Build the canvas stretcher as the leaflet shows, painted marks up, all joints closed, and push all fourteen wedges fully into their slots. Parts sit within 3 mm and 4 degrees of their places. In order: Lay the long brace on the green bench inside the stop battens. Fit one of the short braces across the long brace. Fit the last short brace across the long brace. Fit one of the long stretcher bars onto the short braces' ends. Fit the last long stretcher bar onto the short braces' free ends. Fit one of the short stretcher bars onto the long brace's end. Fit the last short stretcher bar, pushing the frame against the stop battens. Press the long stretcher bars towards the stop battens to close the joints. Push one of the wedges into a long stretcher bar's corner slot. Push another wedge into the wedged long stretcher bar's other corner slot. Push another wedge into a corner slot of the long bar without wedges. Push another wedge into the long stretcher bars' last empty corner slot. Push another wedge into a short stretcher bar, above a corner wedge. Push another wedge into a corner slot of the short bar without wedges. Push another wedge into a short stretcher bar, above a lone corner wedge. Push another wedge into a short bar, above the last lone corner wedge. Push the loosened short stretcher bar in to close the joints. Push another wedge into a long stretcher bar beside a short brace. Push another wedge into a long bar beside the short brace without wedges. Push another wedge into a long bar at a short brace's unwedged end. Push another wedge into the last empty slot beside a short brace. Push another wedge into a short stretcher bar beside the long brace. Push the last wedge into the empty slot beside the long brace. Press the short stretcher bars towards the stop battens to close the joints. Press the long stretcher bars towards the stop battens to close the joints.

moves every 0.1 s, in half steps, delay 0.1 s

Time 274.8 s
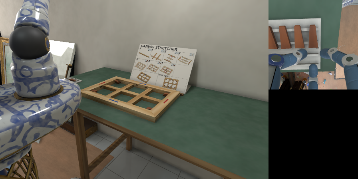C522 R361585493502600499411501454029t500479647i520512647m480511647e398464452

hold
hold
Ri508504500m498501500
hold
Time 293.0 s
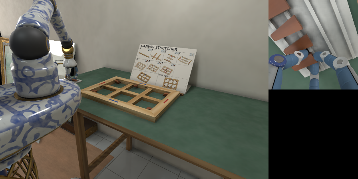C522 R390595525501600500504500600013t500480648i508505647m488510647e395482462

R518442497498494499500i505501502m497498500
R550446486499484502500i500500501m501497499
R588470473499472502500i499500500
R615488466497462501500
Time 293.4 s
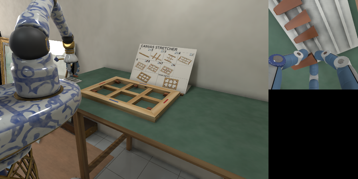C522 R398585523501600500495500600017t500480648i510506648m485511648e403472458

R626498460497458501500
R631502459497456501500
R631502459498456499500
R631502459498456499500
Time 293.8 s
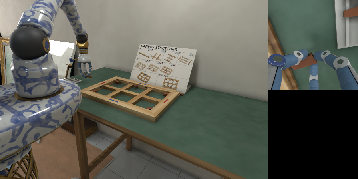C522 R426584514501600500464501593017t500480648i509505648m485510648e421466454

R628502460497456501500
R631500459497456501500
R631502459498456499500e575498475
R631502459498456499500e574504474
